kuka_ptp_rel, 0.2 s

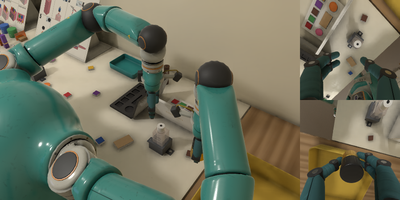R joints -38 105 99 122 -62 106 -161, 335 -359 175, -1 1 -100, 89 45 0, 31, tips 0 -24 144, 12 24 146, -12 24 146. L joints 143 21 -70 86 -69 97 -37, 370 -147 166, 0 0 -100, -71 -70 0, 50, tips 0 34 146, 12 -33 147, -12 -32 147. Torso joints 330. Base. Camera -45 -587 731, 51 55 -66, 73 -68 -1

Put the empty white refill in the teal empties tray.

R: PTP_REL {A1 -3.35, A2 -1.99, A3 2.86, A4 -0.52, A5 -0.50, A6 0.49, A7 -1.11}
R: GRIP(16.3)
L: PTP_REL {A1 -0.41, A2 -3.60, A3 -1.19, A4 -2.72, A5 -1.42, A6 -1.45, A7 0.07}
L: GRIP(49.4)
